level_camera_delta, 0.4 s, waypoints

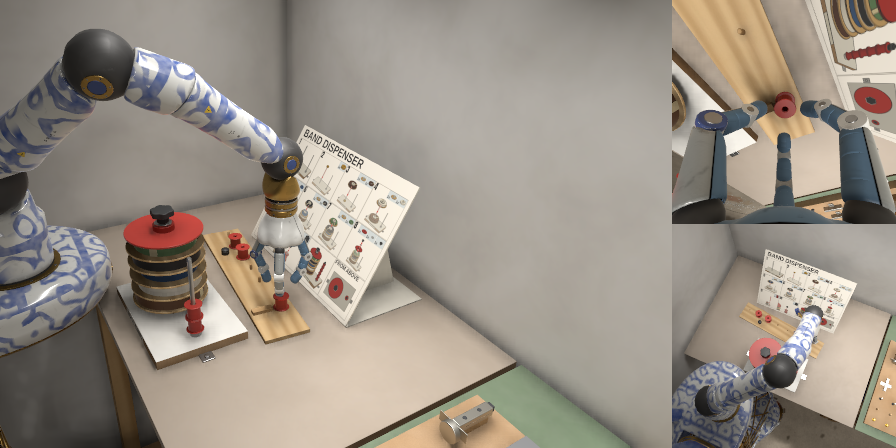R -85 605 927, -1 100 -1, 88 1 -47, 44, tips 0 -30 147, 26 15 146, -26 15 147. Base. Camera 676, 2 46 89, 100 -4 0

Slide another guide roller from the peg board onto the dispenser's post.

R500509498500500499496t500503500i497498500m503498499
